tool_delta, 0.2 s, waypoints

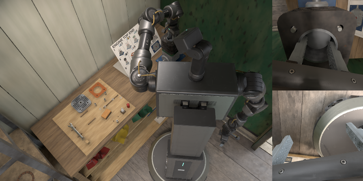R 517 1795 611, 0 100 0, -36 0 -93, 110. L 144 1249 1188, 0 100 0, -49 0 87, 41. Base. Camera 2332, -8 85 52, 100 9 0

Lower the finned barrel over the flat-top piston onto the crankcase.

R500501500500500500500 L502498505500500500529 B500500500
